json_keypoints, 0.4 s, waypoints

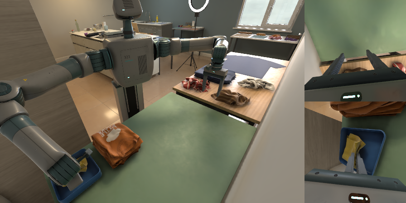R 438 -515 70, -56 -15 -82, 79 21 -58, 9. L 433 383 204, 0 1 -100, -97 -26 0, 90. Base. Camera 936 -346 699, -72 40 -57, 51 86 -4
{"right": {"points": [504.9, -497.0, 167.7, 426.7, -518.4, 78.0, 449.6, -512.3, 61.3]}, "left": {"points": [433.4, 381.5, 324.3, 380.5, 368.5, 204.1, 486.4, 397.0, 204.5]}, "base": [0.0, 0.0, 0.000]}

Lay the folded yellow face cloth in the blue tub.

{"right": {"points": [508.6, -498.3, 161.8, 441.5, -516.7, 63.2, 462.6, -511.0, 51.0]}, "left": {"points": [433.5, 381.8, 324.2, 380.7, 368.6, 204.0, 486.5, 397.1, 204.4]}, "base": [0.0, -0.1, 0.000]}
